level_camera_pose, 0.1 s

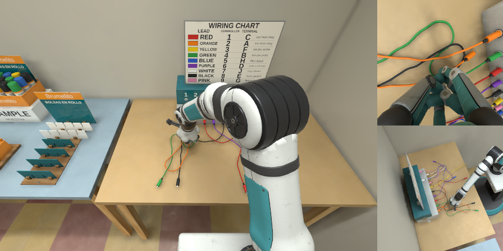R 3 678 568, 3 96 27, 99 -8 15, 14, tips 0 24 106, 9 -4 147, 4 9 147, 4 -10 125, 23 9 79. Base. Head 0 45. Camera 1557, 0 71 71, 100 0 0
R501670392503596527599492515014t500500500i500500500m500500500r500500500l500500500 B500500500 E500500

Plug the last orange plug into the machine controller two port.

R501669389503596527598492515021t500503493i499501499m501497499r507494489l497498513
